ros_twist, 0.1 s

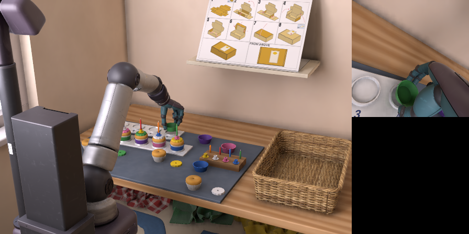R 725 115 58, 0 0 -100, 97 -26 0, 51, tips 15 13 125, 23 80 126, 6 79 125, -10 41 63, -21 39 57. Camera -892 -821 830, 81 46 -37, 49 -87 -2

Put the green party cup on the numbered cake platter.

twist: {linear: {x: -0.001, y: 0.000, z: -0.038}, angular: {x: 0.00, y: 0.00, z: 0.00}}
gripper: {position: 0.048}
thumb: {thumb_x: 0.000, thumb_y: 0.000, thumb_z: 0.000}
index: {index_x: 0.000, index_y: 0.000, index_z: 0.000}
middle: {middle_x: 0.000, middle_y: 0.000, middle_z: 0.000}
ring: {ring_x: 0.000, ring_y: 0.000, ring_z: 0.000}
little: {little_x: 0.000, little_y: 0.000, little_z: 0.000}
